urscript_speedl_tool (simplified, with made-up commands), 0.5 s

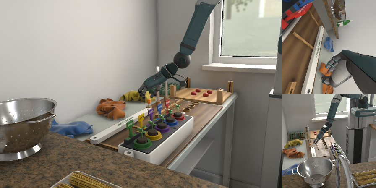R 21 296 1065, -26 83 49, -92 -7 -38, 26, tips 15 26 124, 21 67 125, 4 68 125. Base. Camera 427, -1 26 97, 100 4 0

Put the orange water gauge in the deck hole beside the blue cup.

speedl(in_tool([-0.126, -0.089, 0.128, 0.09, -0.33, -0.06]), a=5)
rq_move(185)
set_thumb([0.000, 0.000, 0.000])
set_index([0.000, 0.000, 0.000])
set_middle([0.000, 0.000, 0.000])
set_base([0.000, 0.000, 0.000])
